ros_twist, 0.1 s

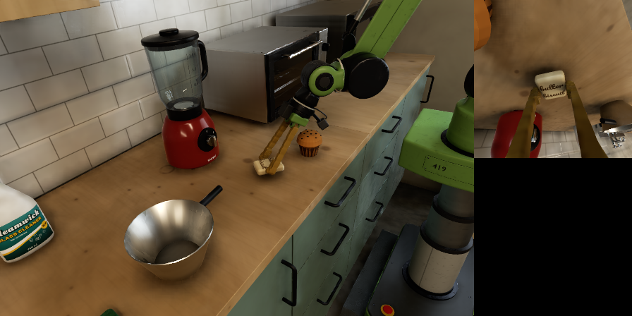R 482 -445 37, 41 -34 -84, 64 77 0, 55. Camera 1052 -43 495, -63 -57 -53, -62 78 -9

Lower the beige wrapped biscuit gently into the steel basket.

twist: {linear: {x: 0.136, y: 0.016, z: 0.116}, angular: {x: 0.00, y: 0.00, z: 0.00}}
gripper: {position: 0.049}
